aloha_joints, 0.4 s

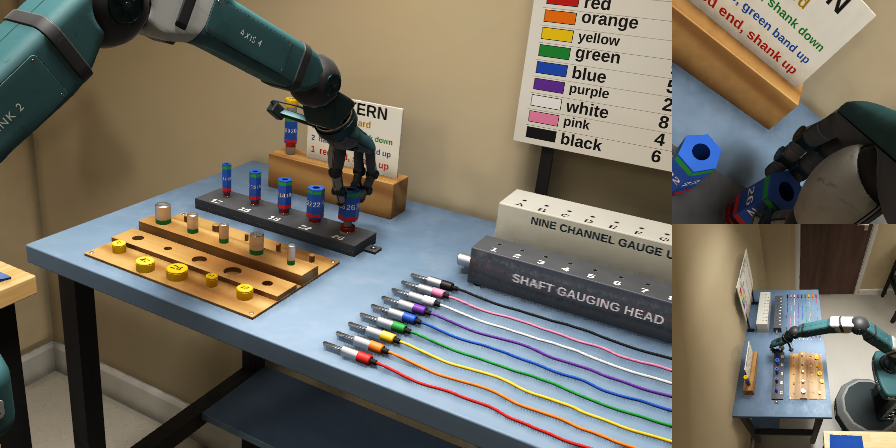R joints 8 44 72 26 0, 768 -89 81, 1 0 -100, 99 -15 1, 24, tips 15 28 124, 24 66 125, 6 66 125. Torso joints 567. Base. Camera -227 -685 505, 79 49 -38, 55 -84 5
[0.147, 0.775, 1.255, 0.459, 0.005, 0.24, 0.015, 0.028, 0.124, 0.024, 0.066, 0.125, 0.006, 0.066, 0.125, 0.567, 0.000, 0.000, 0.000]

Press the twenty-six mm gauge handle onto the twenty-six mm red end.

[0.146, 0.798, 1.267, 0.424, 0.004, 0.09, 0.018, 0.053, 0.115, 0.022, 0.052, 0.121, 0.005, 0.054, 0.120, 0.567, 0.000, 0.000, 0.000]
